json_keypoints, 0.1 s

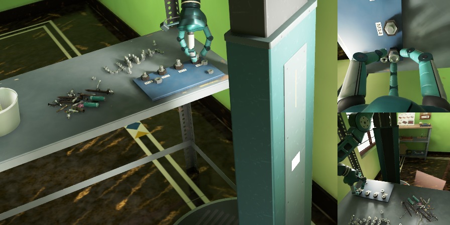R 304 -287 740, 0 0 -100, 43 -90 0, 36, tips 0 -27 152, 22 13 152, -23 13 153. Base. Camera -648 1034 1566, 54 -65 -54, -81 -57 -12
{"arm": {"points": [303.9, -286.8, 860.4, 292.1, -261.7, 740.4, 315.9, -312.2, 740.5], "thumb": [0.0, -26.5, 152.4], "index": [22.4, 12.9, 152.4], "middle": [-22.7, 13.1, 152.7]}, "base": [0.0, 0.0, 0.000]}

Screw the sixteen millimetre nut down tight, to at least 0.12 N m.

{"arm": {"points": [305.1, -286.9, 860.4, 282.5, -270.6, 740.4, 327.8, -303.2, 740.4], "index": [22.4, 13.1, 152.4], "middle": [-22.4, 13.3, 152.8]}, "base": [0.1, 0.0, 0.000]}
